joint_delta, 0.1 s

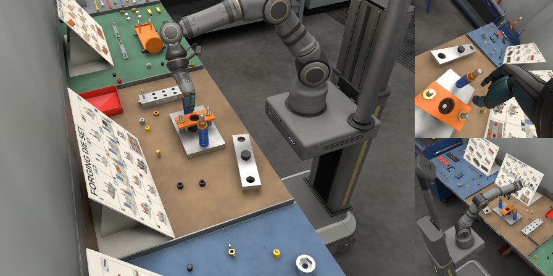R joints 23 27 19 76 27 81 -98, 503 28 157, 0 -4 -100, 5 100 -4, 17, tips 13 19 104, 12 60 106, 5 37 62. Torso joints 520. Base. Camera 707 864 825, -21 -70 -69, -94 34 -5

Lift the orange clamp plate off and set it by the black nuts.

R558500494562513503397499t500500500i500500500m500500500 B500500500
